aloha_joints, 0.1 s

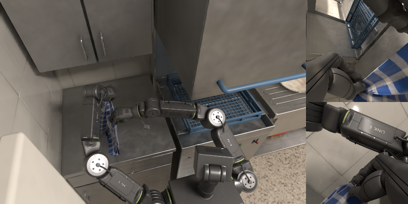R joints 121 -7 -83 68 119 -29 -7, 423 313 367, 17 59 -79, 4 79 61, 0, tips 11 30 105, 18 42 105, 3 43 108, -11 39 103, -23 40 92. L joints 142 44 -117 62 -49 77 117, 578 307 364, 42 21 -89, -34 94 6, 0, tips 15 -32 104, 18 -43 106, 3 -38 106, -11 -38 102, -24 -40 92. Torso joints 562. Camera -178 266 1188, 63 -15 -76, -25 -97 -1
[2.478, 0.769, -2.039, 1.076, -0.856, 1.347, 2.043, 0.00, 0.015, -0.032, 0.104, 0.018, -0.043, 0.106, 0.003, -0.038, 0.106, -0.011, -0.038, 0.102, -0.024, -0.040, 0.092, 2.117, -0.125, -1.450, 1.182, 2.073, -0.498, -0.125, 0.00, 0.011, 0.030, 0.105, 0.018, 0.042, 0.105, 0.003, 0.043, 0.108, -0.011, 0.039, 0.103, -0.023, 0.040, 0.092, 0.562]

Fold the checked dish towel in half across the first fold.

[2.445, 0.761, -2.043, 1.188, -0.850, 1.298, 2.121, 0.00, 0.019, -0.071, 0.078, 0.015, -0.017, 0.091, 0.005, -0.026, 0.098, -0.010, -0.039, 0.102, -0.023, -0.040, 0.092, 2.093, -0.030, -1.467, 1.301, 2.076, -0.594, -0.135, 0.00, 0.019, 0.073, 0.077, 0.015, 0.017, 0.091, 0.005, 0.026, 0.098, -0.011, 0.038, 0.103, -0.023, 0.040, 0.092, 0.562]
